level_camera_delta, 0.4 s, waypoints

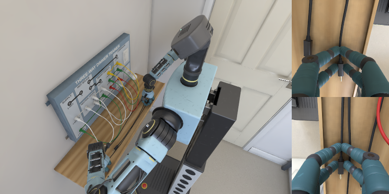R 57 1000 863, -1 100 -3, -92 0 39, 0, tips 19 -3 132, 19 8 132, -19 12 131, -19 -10 130. L -190 1000 379, 1 100 3, 93 0 -37, 0, tips 18 4 132, 19 -7 132, -19 -11 131, -19 12 131. Base. Camera 1016, 3 74 68, 100 -5 0

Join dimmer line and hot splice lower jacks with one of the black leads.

R500481499500500500500t500516492i500477487m500481491r500518491 L501481500t500485492i500522487m500519490r500481491
